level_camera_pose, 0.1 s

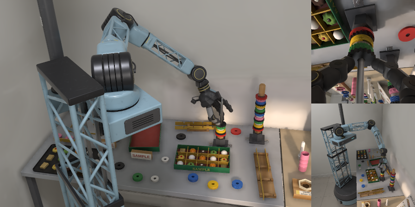R 271 1087 1620, 41 89 -20, 46 -1 89, 27, tips 0 -26 176, 30 94 176, 0 24 178, -30 95 176. Base. Camera 2009, -3 51 86, 100 6 0
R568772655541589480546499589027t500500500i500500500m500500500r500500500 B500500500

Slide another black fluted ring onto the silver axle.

R568772655541589480546499589012t500504498i500507496m500493498r500508496
